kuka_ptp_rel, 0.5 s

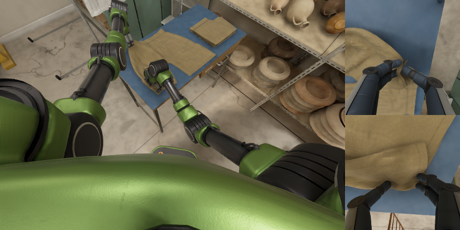R joints -41 29 73 16 -66 156, 538 206 819, 0 -1 -100, -45 -89 1, 52, tips 0 -32 144, 12 37 145, -12 35 146. L joints 14 62 29 -21 -62 -141, 789 420 905, -6 -8 -100, 67 74 -10, 0, tips 0 6 141, 12 -10 145, -12 -11 145. Torso joints 570. Base. Camera 89 10 1549, 35 6 -94, 16 -99 0

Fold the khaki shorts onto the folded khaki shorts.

R: PTP_REL {A1 -0.15, A2 0.86, A3 -1.40, A4 -0.02, A5 0.58, A6 -0.03}
R: GRIP(28.5)
R: SET_thumb({thumb_x 0.0, thumb_y -2.1, thumb_z 2.2})
R: SET_index({index_x 0.0, index_y -1.2, index_z 1.0})
R: SET_middle({middle_x 0.0, middle_y -1.1, middle_z 1.3})
L: PTP_REL {A1 -0.10, A2 -1.20, A3 2.38, A4 0.16, A5 -1.12, A6 -0.35}
